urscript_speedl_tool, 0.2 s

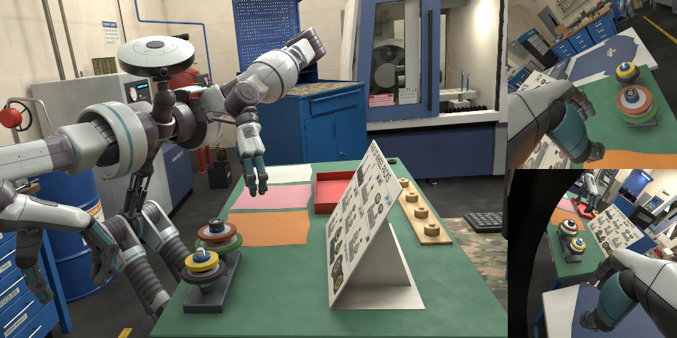R -328 320 581, 0 100 0, 80 1 60, 58, tips 21 18 154, 30 97 155, 6 97 155. L -44 354 1076, -1 100 -1, -26 0 97, 58, tips 22 -19 153, 30 -97 154, 6 -98 154. Base. Camera 546, -3 28 96, 99 11 0

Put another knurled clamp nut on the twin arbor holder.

speedl(in_tool([0.000, 0.000, 0.000, 0.00, 0.00, 0.00]), a=5) # right
rq_move(129) # right
set_thumb([0.000, 0.000, 0.000]) # right
set_index([0.000, 0.000, 0.000]) # right
set_middle([0.000, 0.000, 0.000]) # right
speedl(in_tool([-0.128, 0.065, -0.004, 0.00, -0.02, -0.29]), a=5) # left
rq_move(130) # left
set_thumb([0.000, 0.000, 0.000]) # left
set_index([0.000, 0.000, 0.000]) # left
set_middle([0.000, 0.000, 0.000]) # left
set_base([0.000, 0.000, 0.00])
